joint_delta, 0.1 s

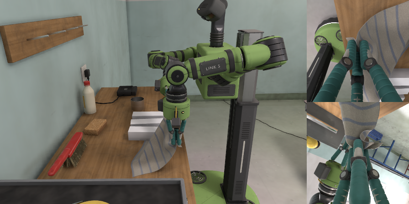R joints 89 -19 -83 90 -114 51 -37, 291 360 139, 5 77 -64, -42 -56 -71, 6. L joints 37 121 -45 112 112 -78 -68, 276 512 102, 0 0 -100, 92 40 0, 7. Torso joints 615. Camera 324 1224 519, 3 -93 -36, -100 -2 -3

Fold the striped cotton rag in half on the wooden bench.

R486477518505454481568494 L516504532431518428358498
